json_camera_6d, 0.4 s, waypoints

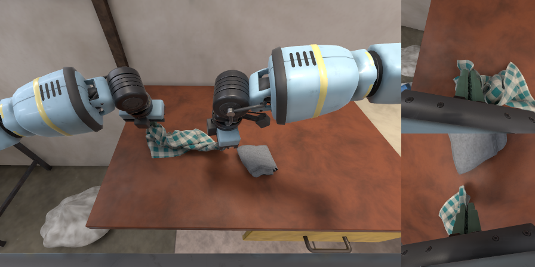R 62 26 526, 1 48 87, 11 87 -48, 3. L -157 -34 579, -1 29 96, 100 1 1, 4. Base. Head 0 50. Camera 1342, 0 -64 -77
{"right": {"position": [0.062, 0.026, 0.526], "rotation": [0.994, -0.105, 0.042, 0.113, 0.868, -0.483], "gripper": 0.003}, "left": {"position": [-0.157, -0.034, 0.579], "rotation": [0.005, -0.958, 0.286, 1.000, 0.008, 0.007], "gripper": 0.004}, "base": [0.000, 0.000, 0.000], "head": [0.000, 0.872]}

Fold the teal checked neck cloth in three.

{"right": {"position": [0.066, -0.056, 0.505], "rotation": [0.968, -0.248, 0.031, 0.245, 0.923, -0.295], "gripper": 0.006}, "left": {"position": [-0.209, -0.096, 0.538], "rotation": [0.005, -0.988, 0.156, 1.000, 0.006, 0.008], "gripper": 0.002}, "base": [0.000, 0.000, 0.000], "head": [-0.001, 0.873]}
